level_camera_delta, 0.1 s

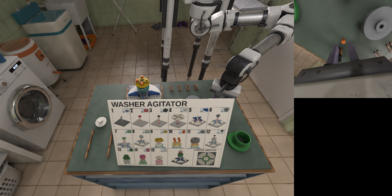R 321 558 402, 0 100 0, -85 0 52, 28. Base. Camera 627, -5 78 62, 100 7 0

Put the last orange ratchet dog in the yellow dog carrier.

R500521501500499500500 B500500500
